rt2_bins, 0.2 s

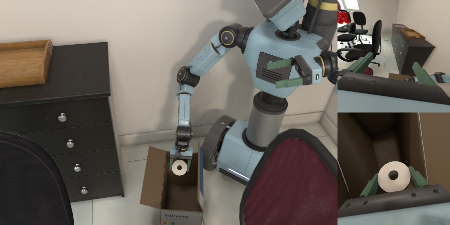R 369 -275 295, 26 9 -96, 52 -85 6, 77. L 396 83 1042, 55 -80 -24, -83 -54 -12, 110. Camera 1259 288 1614, -61 -43 -66, -58 82 0

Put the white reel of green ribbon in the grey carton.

0 121 127 101 125 138 126 83 128 128 128 128 128 128 0
